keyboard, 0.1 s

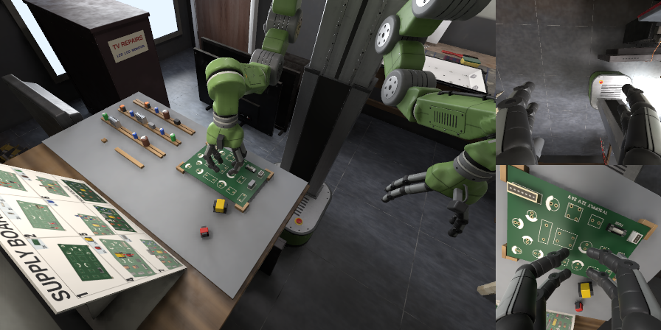R -37 508 427, -1 99 -10, 98 -1 -21, 25, tips 19 -21 146, 18 20 146, -18 20 147, -18 -20 146. L 438 462 273, 0 100 0, -82 0 57, 126, tips 18 74 147, 18 -74 147, -18 -74 147, -18 74 147. Base. Camera 579, 4 76 65, 100 -5 0

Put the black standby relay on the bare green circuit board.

R> a20 r1 w20 k2 q7 x1
